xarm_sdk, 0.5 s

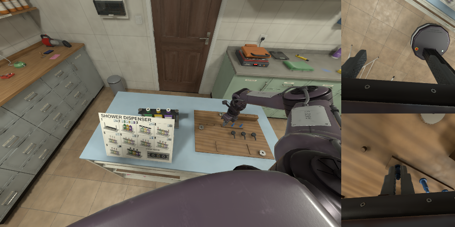R 445 -548 43, 0 0 -100, 20 -98 0, 8. L 326 483 458, 0 0 -100, 0 -100 0, 110. Base. Head -17 52. Camera 127 -23 754, 59 -18 -79, -30 -95 0
right.set_servo_cartesian([445.3, -547.9, 42.9, 180.0, 0.1, 11.6])
right.set_gripper_position(59)
left.set_servo_cartesian([326.0, 482.5, 457.8, 180.0, 0.1, 0.0])
left.set_gripper_position(850)
base.move(0.0, 0.0, 0.0)
head.move(-17.4, 51.9)

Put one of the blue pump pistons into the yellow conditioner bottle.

right.set_servo_cartesian([450.8, -535.0, 78.2, 180.0, 0.1, 11.6])
right.set_gripper_position(0)
left.set_servo_cartesian([325.6, 482.2, 458.0, 179.9, 0.1, 0.0])
base.move(-0.1, 0.0, 0.0)
head.move(-17.3, 51.9)
